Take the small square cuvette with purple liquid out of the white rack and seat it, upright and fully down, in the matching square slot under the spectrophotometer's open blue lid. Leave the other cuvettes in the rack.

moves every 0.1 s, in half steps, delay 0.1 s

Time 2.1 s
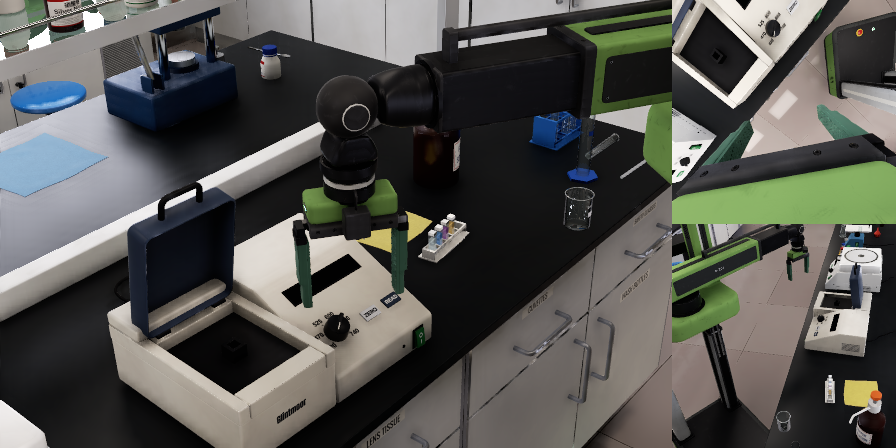C530 R497681518500600500598500520110e520614525

hold
R503500510500502500500
R508500527500504500493
R517500555500508500500
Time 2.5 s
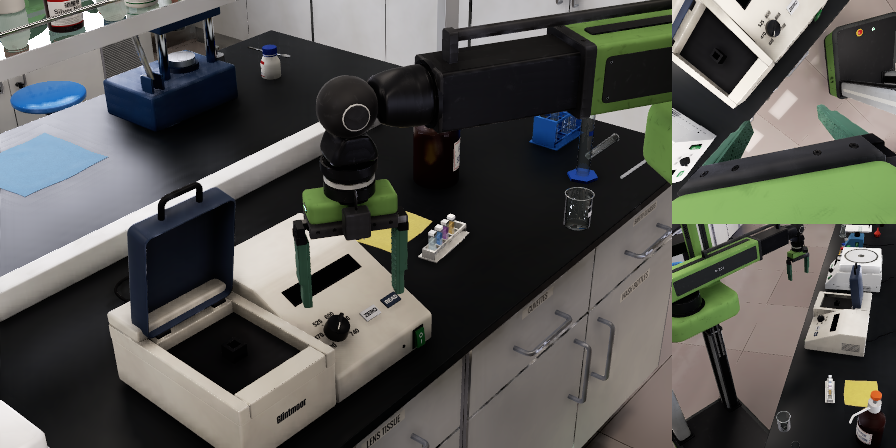C530 R497681518500600500598500520110e521614526

R525500582500512500494
R535500604500516500500
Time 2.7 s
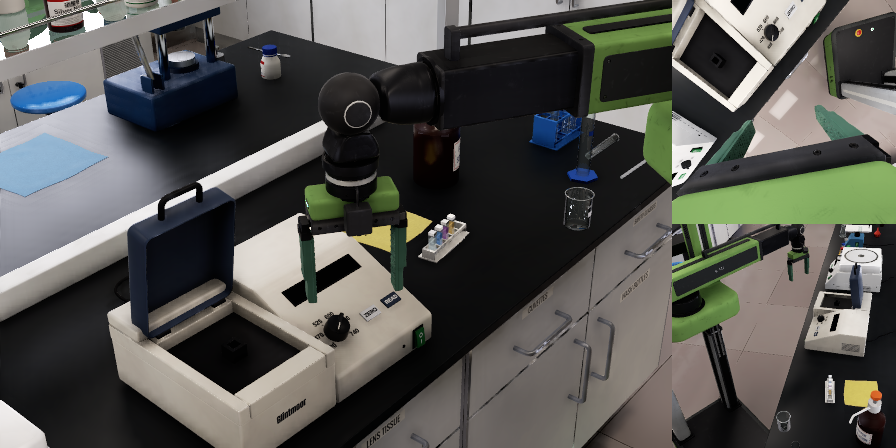C530 R498682521500600500598500518103e522614528

R538500620500520500494
R541500629500522500500
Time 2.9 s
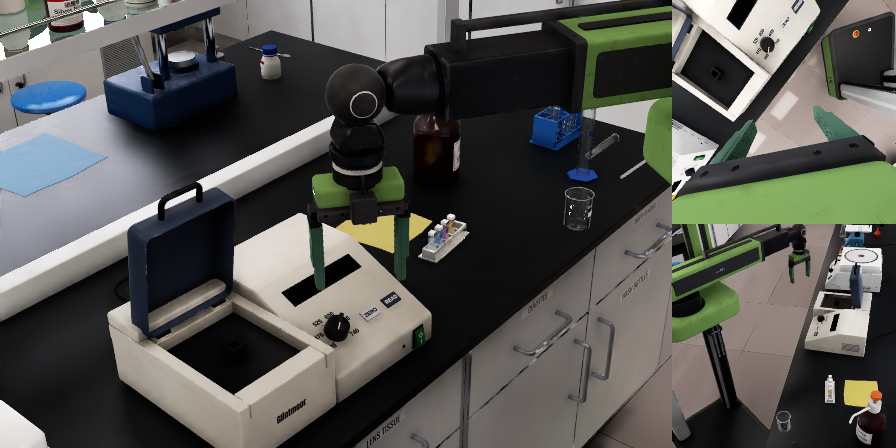C530 R500681529500600500599500514097e524614535

R543500631500522500494
R543500633502522500500
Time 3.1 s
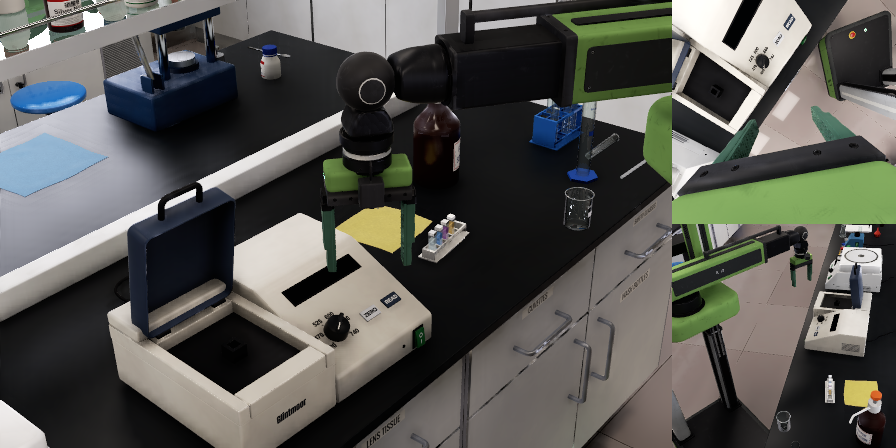C530 R503681539500600499600500508091e528614544

R543500631502520498495
R543500633502520498500
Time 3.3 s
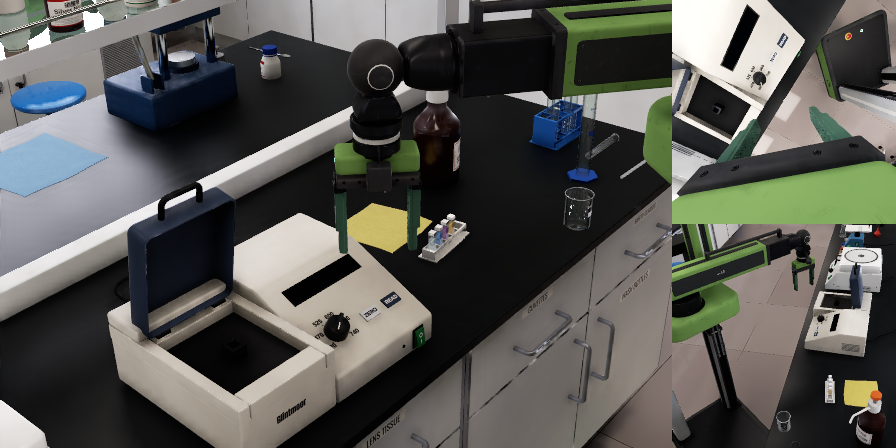C530 R507681550499600499600501502085e532614554

R543500633500520498494
R541500633500522500500
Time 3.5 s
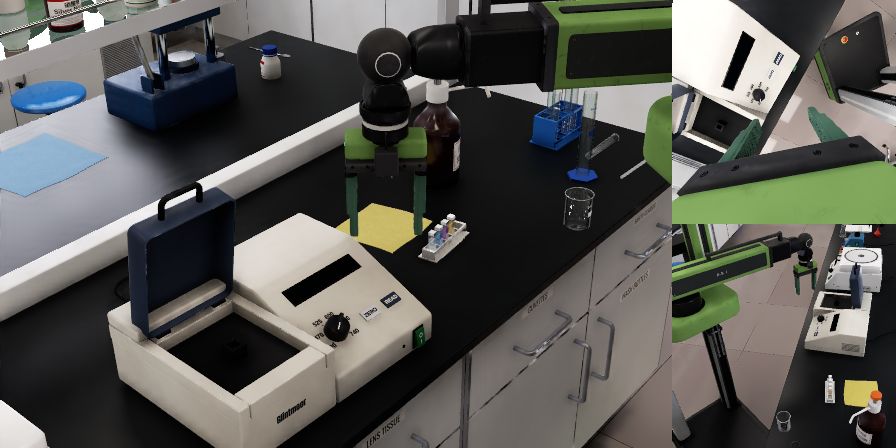C530 R511681561500600500600500496080e536614563

R541500633502522500494
R541500633502522500500
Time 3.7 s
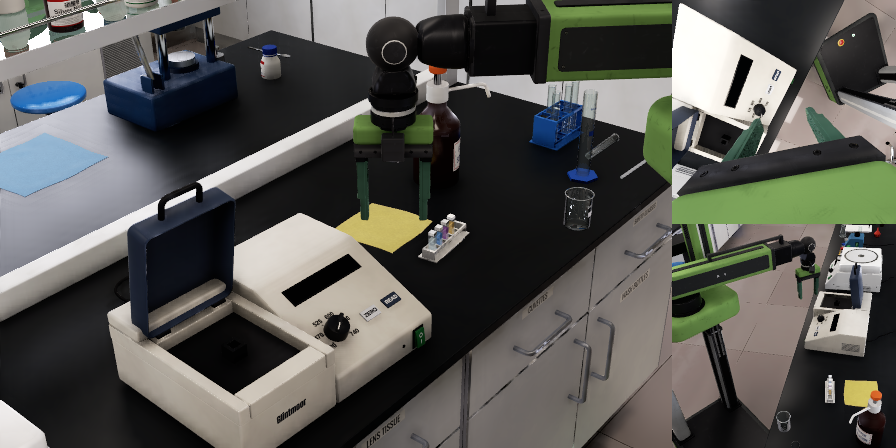C530 R514681572500600499600500490074e539614572

R543500633502520500494
R543500631502520498500
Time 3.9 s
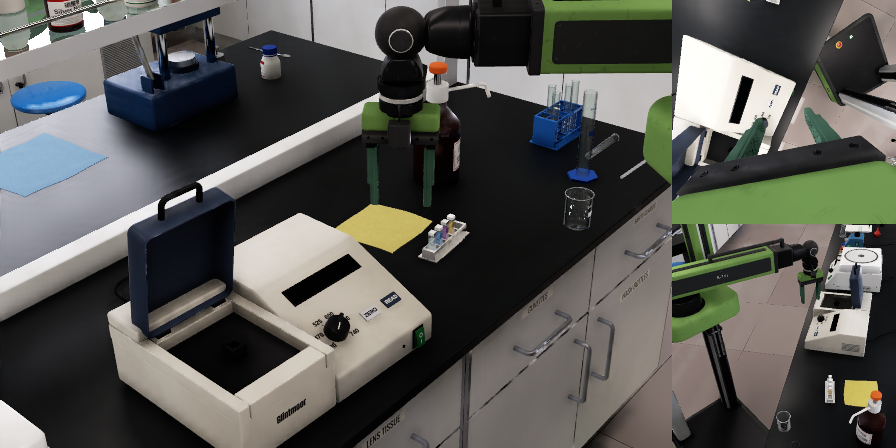C530 R517681583500600499599500484068e543614581

R543500633502522498495
R543500633502522498500
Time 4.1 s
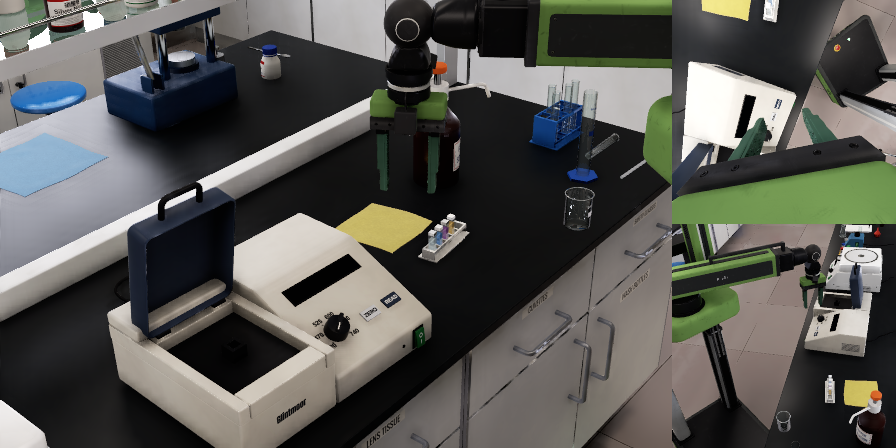C530 R521681593499600499598500478062e546614590

R543500633502522500494
R543500631502520500500
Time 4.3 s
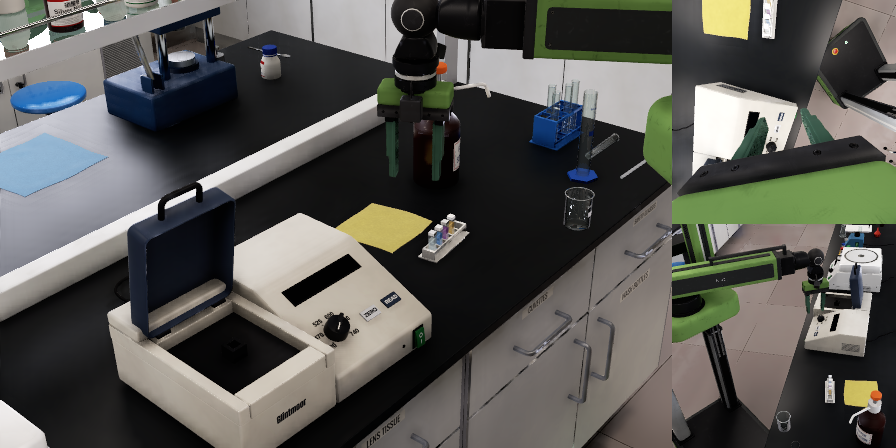C530 R525681604500600499596500472057e549614598

R541500631502520500494
R541500633500520500500
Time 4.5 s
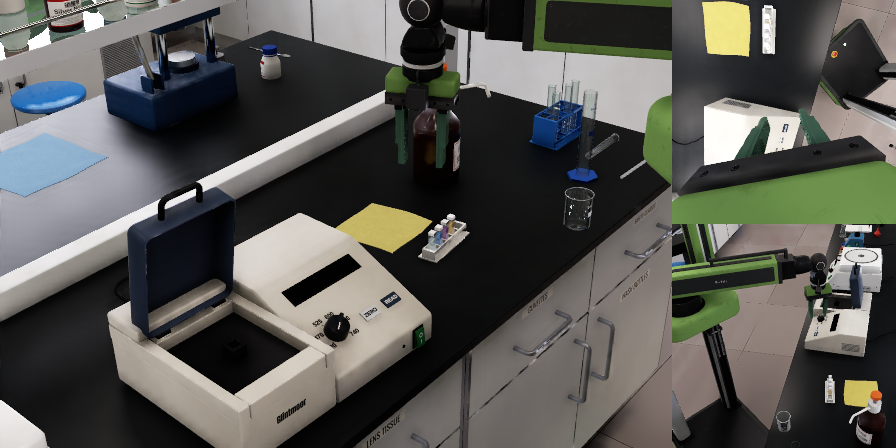C530 R528681615500600499594500466051e552614607

R541500633500522500494
R543500633502522498500
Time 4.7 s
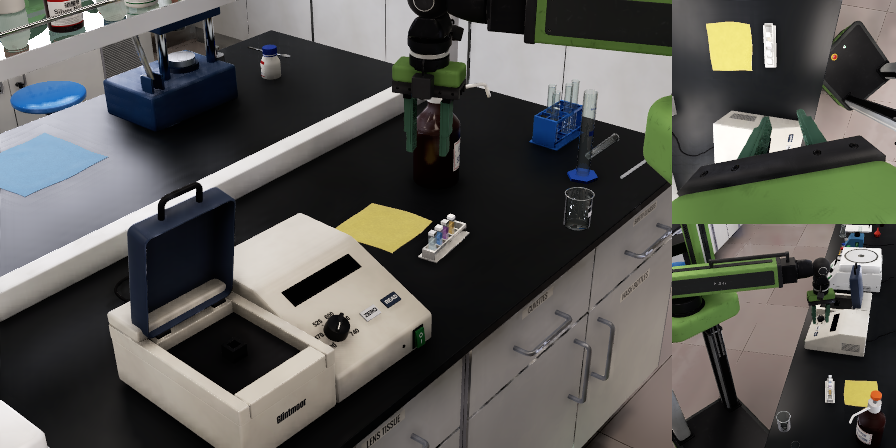C530 R531681626500600499592500461045e555614616

R543500633502522498495
R541500629502520498500
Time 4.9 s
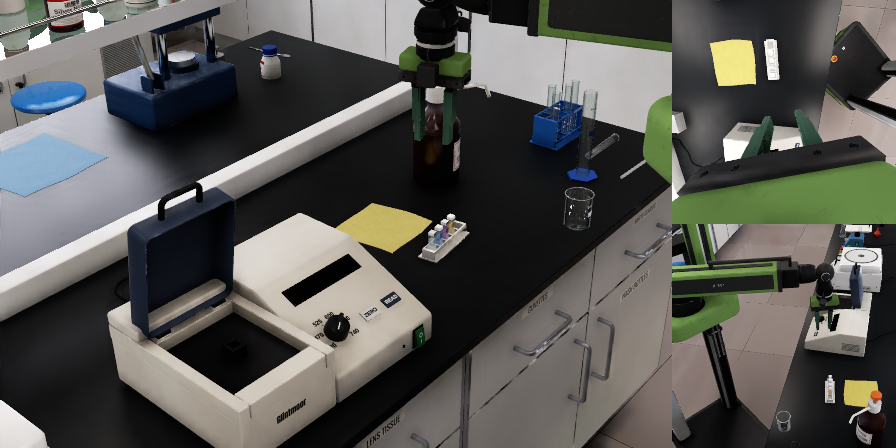C530 R535681637499600499590500455039e557614625

R538500622502520500500
R532500605502516500500
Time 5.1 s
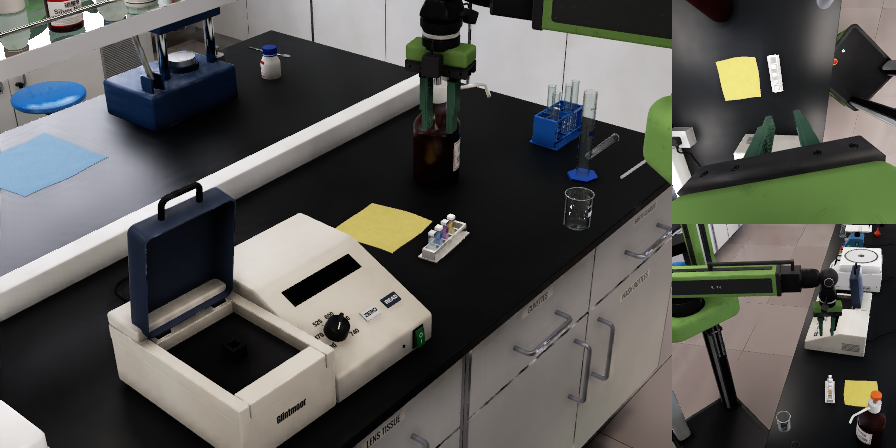C530 R539681647500600499587500450034e560614634

R525500582502514500500
R517500555
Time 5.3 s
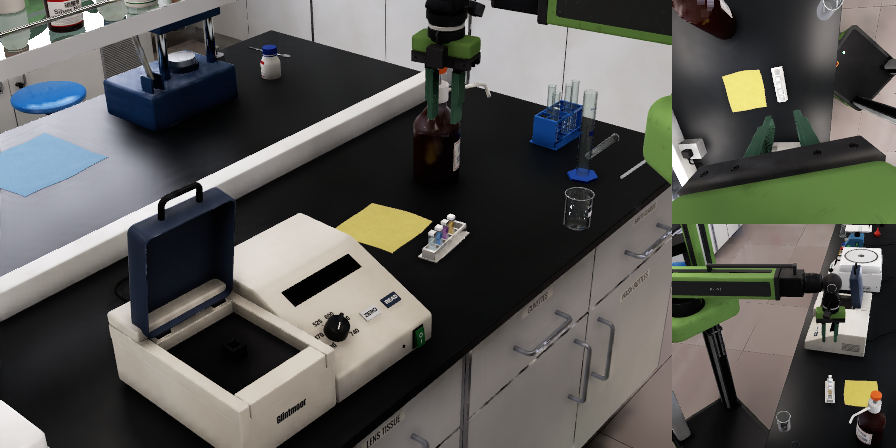C530 R542681657500600499584500446034e562614642

R510500530502504498497
hold
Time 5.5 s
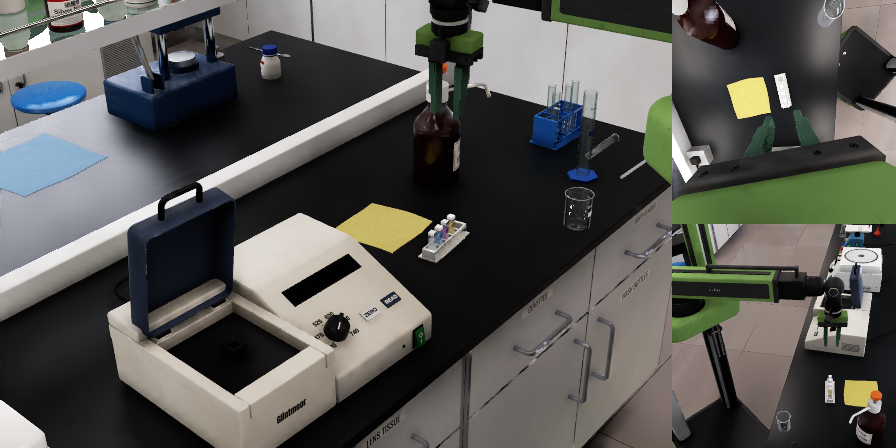C530 R543681662500600500582500443034e563614647

hold
R500500500500500500500
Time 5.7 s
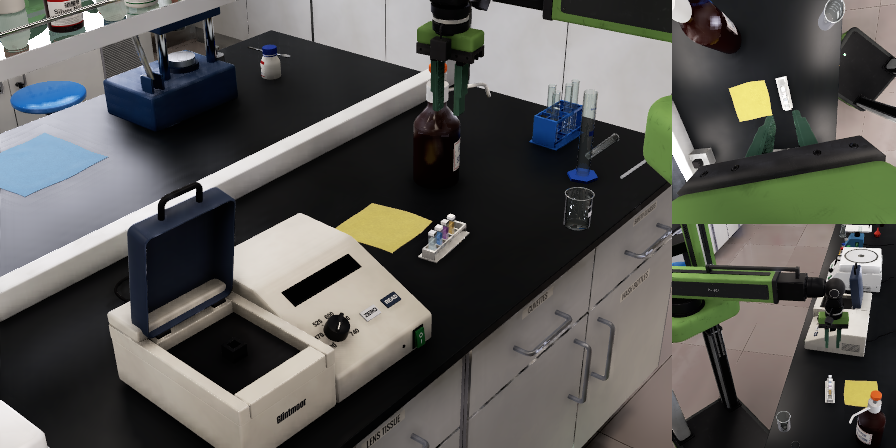C530 R544681664500600500582500443031e563614648

hold
hold
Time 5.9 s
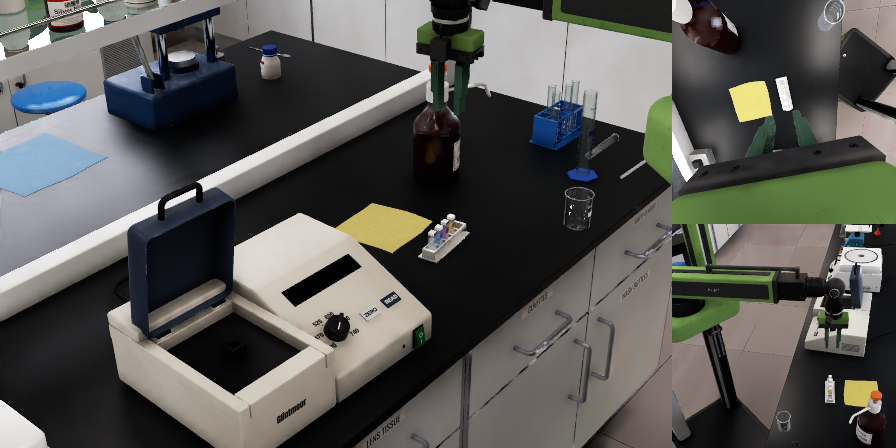C530 R544681664500600500582500443031e563614648

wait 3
R498506500e500506500
R498516500e500516500
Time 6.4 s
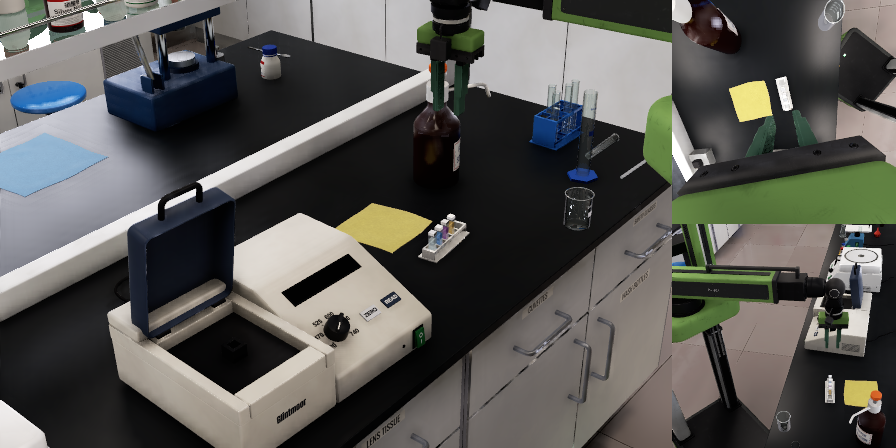C530 R544681664500600500582500443031e563614648

R500530500e500530500
R500544500e500542500
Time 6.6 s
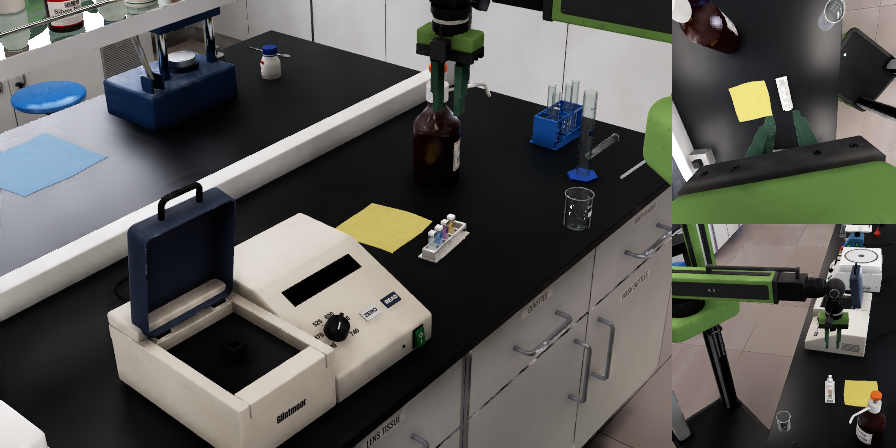C530 R544682664500600500582500443031e563615648

R500556500e500552500
R500568500e500558500
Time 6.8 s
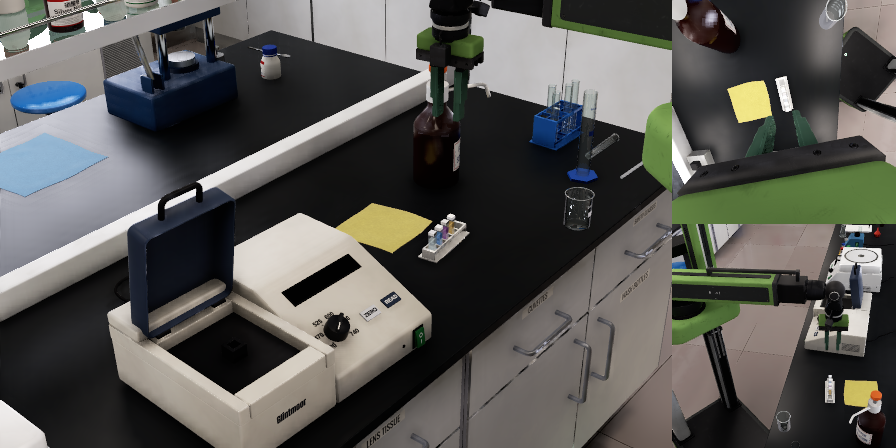C530 R544685664500600500582500443031e563618648

R500572500e500560500
R500572500e500560500
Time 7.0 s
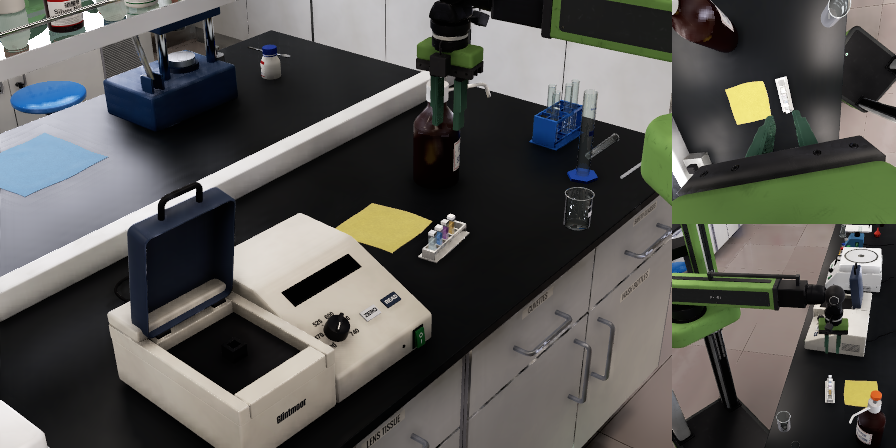C530 R544690664500600500582500443031e563623648

R500574500e500560500
R500572500e500558500
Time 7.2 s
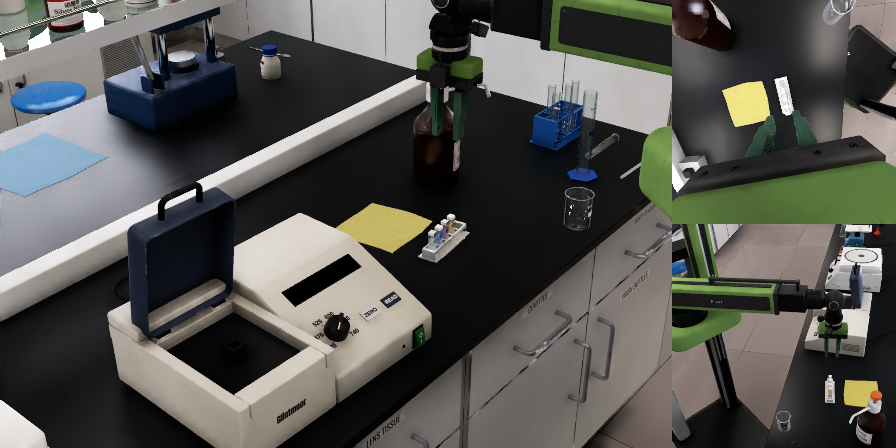C530 R544695664500600500582500443031e563628648

R500572500e500558500
R500570500e500558500
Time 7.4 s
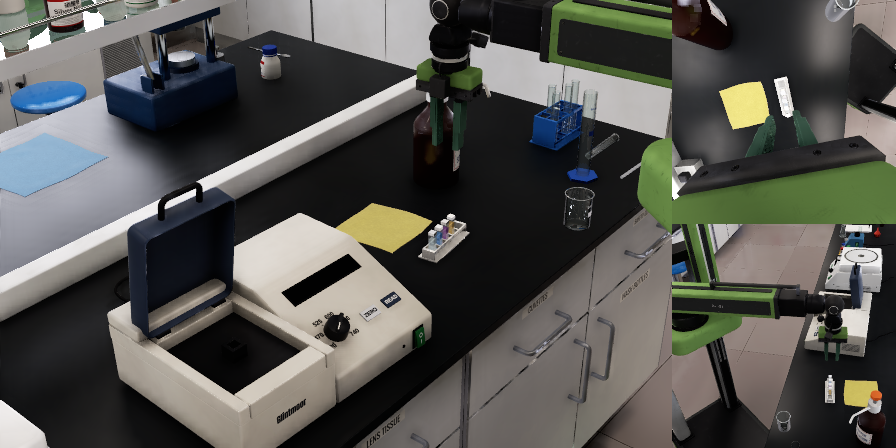C530 R544700664500600500582500443031e563633648

R500574500e500560500
R500572500e500560500
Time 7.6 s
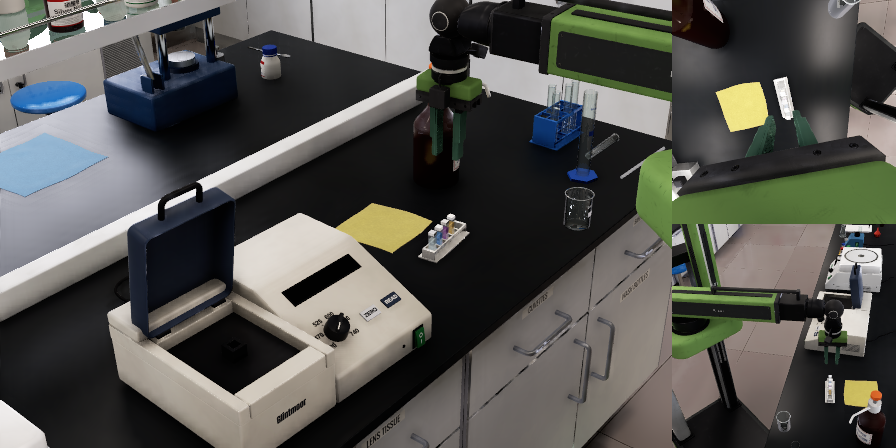C530 R544705664500600500582500443031e563638648

R500572500e500560500
R500572500e500560500
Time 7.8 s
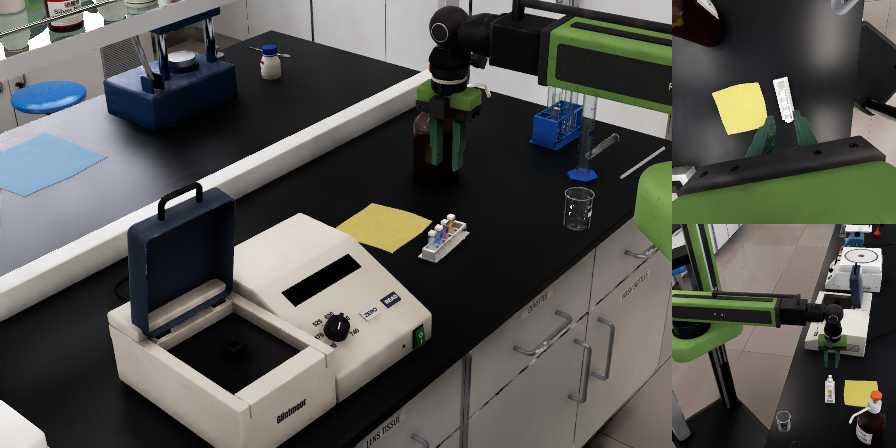C530 R544710664500600500582500443031e563643648

R500572500e500560500
R500572500e500560500
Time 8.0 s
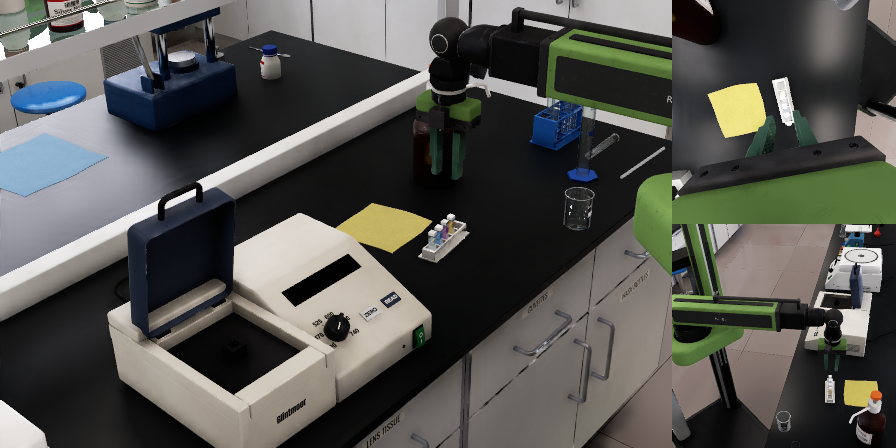C530 R544715664500600500582500443031e563648648

R500570500e500560500
R500572500e500560500
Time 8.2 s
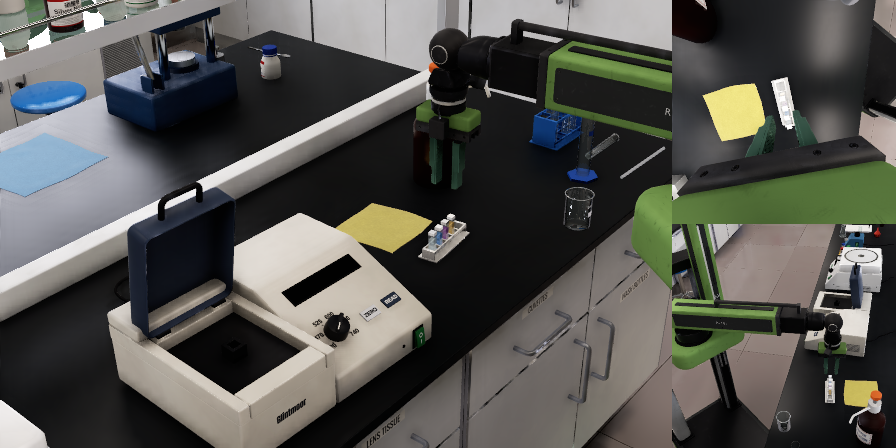C530 R544720664500600500582500443031e563653648

R500570500e500560500
R500564500e500560500
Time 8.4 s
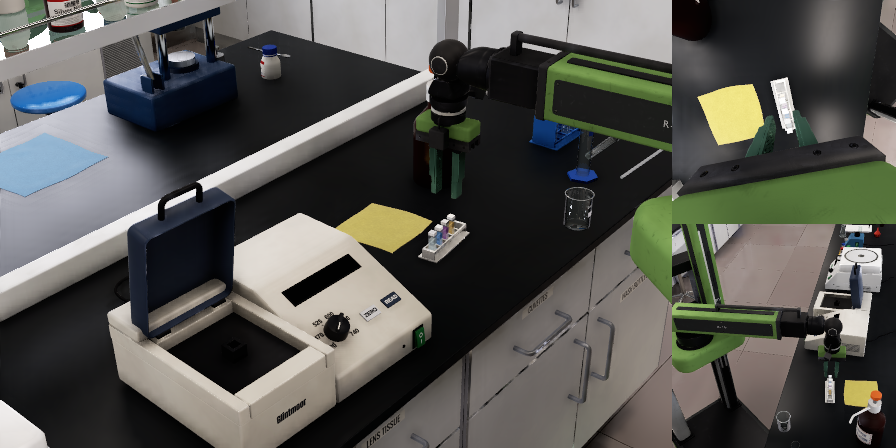C530 R544725664500600500582500443031e563658648

R500554500e500554500
R500538500e500538500
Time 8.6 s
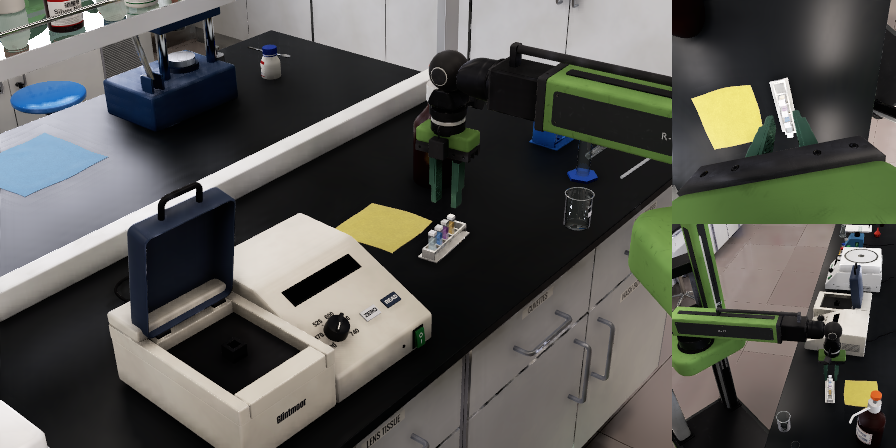C530 R544730664500600500582500443031e563663648

hold
hold
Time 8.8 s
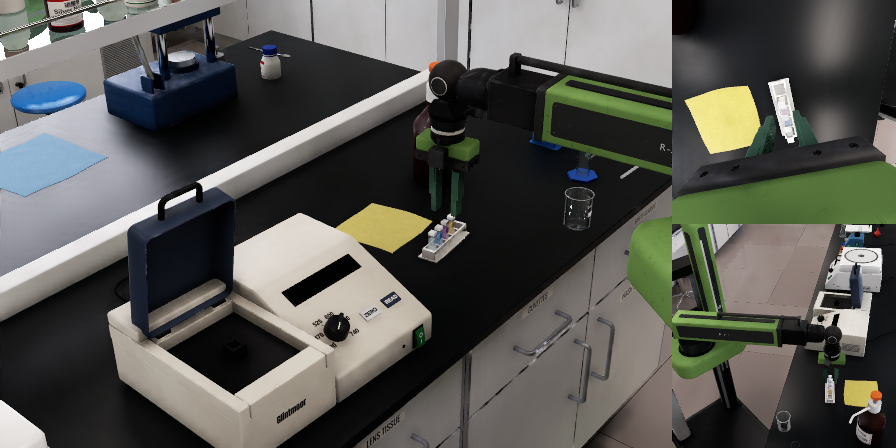C530 R544734664500600500582500443031e563667648

hold
hold
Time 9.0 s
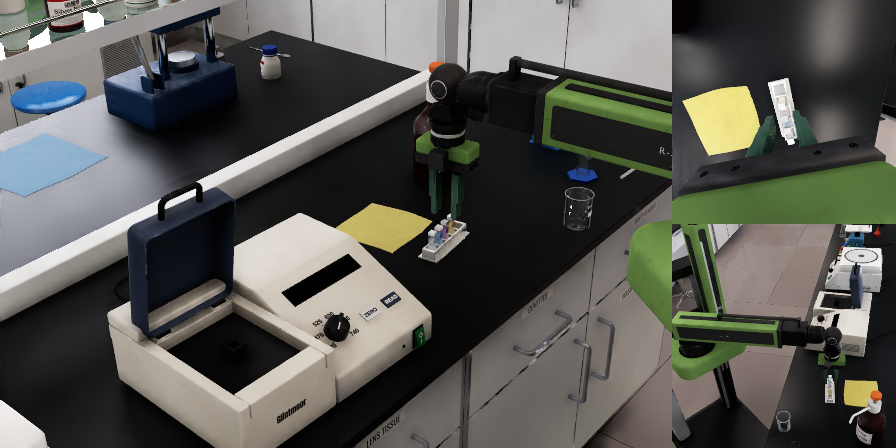C530 R544735664500600500582500443031e563668648

R498500498
R497500494
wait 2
